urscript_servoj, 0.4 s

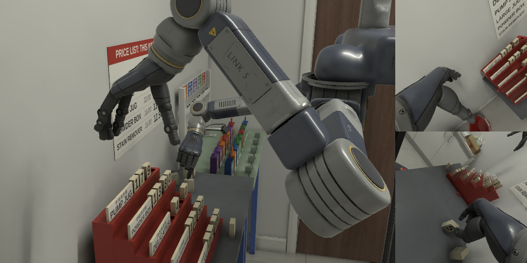R joints 38 66 -83 45 116 -80 -115, 558 -186 67, 17 21 -96, -34 93 14, 10, tips 15 29 124, 15 65 125, 6 44 74, -10 40 66, -21 39 59. L joints 92 88 -44 104 92 -99 11, 373 418 411, 0 0 -100, -100 0 0, 96, tips 15 12 123, 21 -106 124, 4 -106 125, -13 -107 122, -28 -104 102. Torso joints 633. Base. Camera 44 961 610, 37 -88 -30, -92 -39 0
servoj([0.6578, 1.1509, -1.4435, 0.7908, 2.0163, -1.3909, -2.0068]) # right
rq_move(227) # right
set_thumb([0.015, 0.029, 0.124]) # right
set_index([0.015, 0.065, 0.125]) # right
set_middle([0.006, 0.044, 0.074]) # right
set_ring([-0.010, 0.040, 0.066]) # right
set_little([-0.021, 0.039, 0.059]) # right
servoj([1.6093, 1.5434, -0.7694, 1.8077, 1.6104, -1.7234, 0.1951]) # left
rq_move(0) # left
set_thumb([0.015, 0.012, 0.123]) # left
set_index([0.021, -0.106, 0.124]) # left
set_middle([0.004, -0.106, 0.125]) # left
set_ring([-0.013, -0.107, 0.122]) # left
set_little([-0.028, -0.104, 0.102]) # left
set_torso([0.633])
set_base([0.000, 0.000, 0.0000])

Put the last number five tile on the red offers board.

servoj([0.6339, 1.1166, -1.4358, 0.7359, 2.0017, -1.3809, -2.0547]) # right
rq_move(245) # right
set_thumb([0.015, 0.034, 0.124]) # right
set_index([0.016, 0.060, 0.125]) # right
set_middle([0.006, 0.043, 0.073]) # right
set_ring([-0.010, 0.040, 0.065]) # right
set_little([-0.022, 0.039, 0.060]) # right
